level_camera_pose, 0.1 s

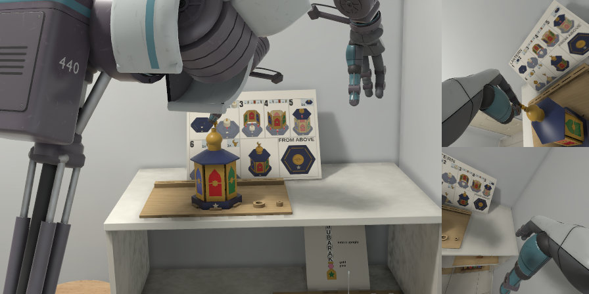R 316 185 1347, 0 100 0, 49 0 87, 119, tips 21 -14 152, 30 130 154, 6 130 154. L -31 259 1574, -43 89 17, 13 25 -96, 0, tips 24 -50 151, 27 -67 153, 9 -55 79. Base. Camera 513, -1 21 98, 100 4 0
R579546587500600500549500587119t500500500i500500500m500500500 L492565643457589517513525404000t500500500i500500500m500500500 B500500500

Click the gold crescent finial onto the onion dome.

L492565644457589517513525404000t505479491i502520491m500500501
